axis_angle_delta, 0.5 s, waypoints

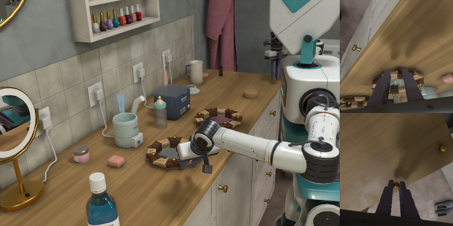R 124 -785 42, -1 2 -100, -82 -58 0, 15. L 467 289 63, 33 -55 -76, 86 51 0, 29. Base. Camera 276 1338 715, 21 -90 -39, -98 -21 -5

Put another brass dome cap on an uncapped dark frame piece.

right position: 3.7 17.5 0.2; rotation: 0.25 0.02 0.97 32.9; gripper: 0.0
left position: 0.0 0.0 0.0
base: 0.0 0.0 0.0
